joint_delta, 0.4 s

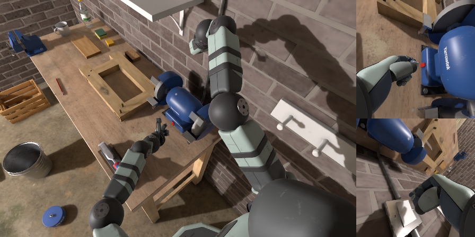R joints 130 -11 -77 57 -60 -27 -35, 607 -440 399, 12 -87 -48, 71 42 -56, 0, tips 18 37 68, 14 40 105, 5 37 62, -8 34 56. L joints 81 -3 87 62 34 7 20, 562 -225 84, -12 -93 -35, -76 -14 64, 0, tips 29 -68 79, 24 -94 101, 4 -34 58, -8 -31 56. Torso joints 770. Camera 181 88 856, 43 -39 -81, -65 -76 2

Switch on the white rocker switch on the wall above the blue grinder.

R501523503479501494495500t500500500i500500500m500500500r500500500 L500499500499500500500500t498503501i500502501m500500495r500499493
